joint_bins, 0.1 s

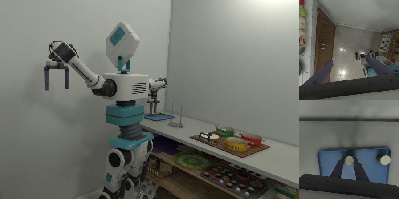R joints 52 94 -79 55 -72 70 -16, 247 -758 33, 0 0 -100, -44 -90 0, 35. L joints -1 127 26 110 133 -97 32, 330 341 362, 0 0 -100, 0 -100 0, 128. Torso joints 397. Base. Camera -872 1211 527, 51 -85 -15, -85 -52 6

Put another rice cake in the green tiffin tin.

130 130 132 130 125 133 129 69 128 128 128 128 128 128 128 255 128 128 128 128
